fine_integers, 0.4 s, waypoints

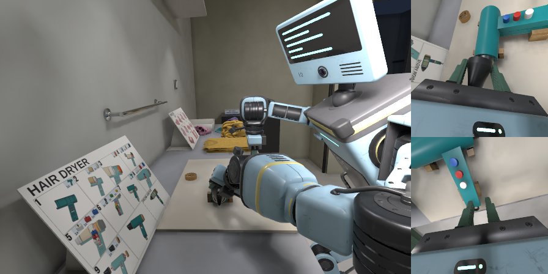R 428 -49 121, 0 -1 -100, 7 -100 1, 26. L 539 134 94, 43 -65 -63, -86 -8 -50, 52. Base. Camera 441 748 424, 21 -95 -23, -98 -21 -5
42775,-4929,12058,31338,1091,-53,2604,53894,13377,9394,18144,-20419,12883,5222,0,0,0

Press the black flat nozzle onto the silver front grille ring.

42693,-2198,7926,31363,2055,-39,2604,53911,13321,6000,18116,-20493,12935,4270,1,5,3
